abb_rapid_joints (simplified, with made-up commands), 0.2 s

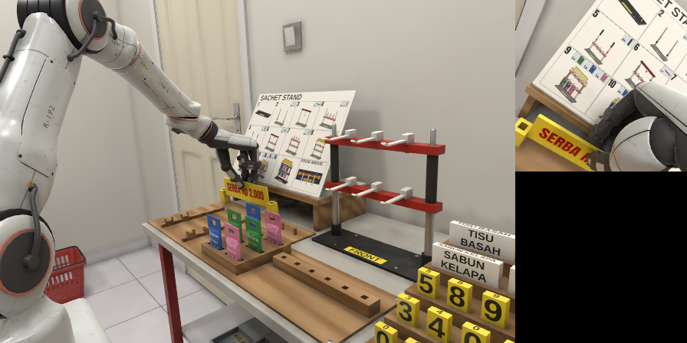R joints -40 29 91 -71 39 74, 692 395 98, 21 0 -98, 98 0 21, 1, tips 21 55 176, 34 76 178, 9 78 177, -14 58 84, -30 58 76. Torso joints 382. Base. Camera 89 -515 376, 57 79 -22, 80 -60 -7
MoveAbsJ [-39.9,28.9,91.0,-70.6,39.3,74.2], v10, fine, tool0;
g_MoveTo 0.7;
Set_thumb [21.4,55.2,176.3];
Set_index [34.4,76.5,178.1];
Set_middle [8.9,77.9,177.4];
Set_ring [-13.6,57.7,84.0];
Set_little [-30.1,57.5,75.8];
Set_torso [381.7];
Set_base [0.0,0.0,0.0];

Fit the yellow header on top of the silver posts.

MoveAbsJ [-39.8,26.0,89.6,-66.1,41.9,67.1], v300, fine, tool0;
g_MoveTo 0.0;
Set_thumb [23.6,75.1,169.1];
Set_index [31.7,66.8,174.6];
Set_middle [8.2,69.6,173.2];
Set_ring [-14.7,58.5,81.1];
Set_little [-30.0,58.3,73.2];
